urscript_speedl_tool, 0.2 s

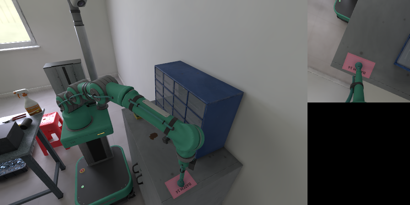R 103 668 326, 0 100 0, 53 0 85, 0. Camera 670, -2 56 83, 100 3 0

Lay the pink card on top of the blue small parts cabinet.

speedl(in_tool([0.004, 0.001, -0.033, 0.00, 0.00, 0.00]), a=5)
rq_move(255)
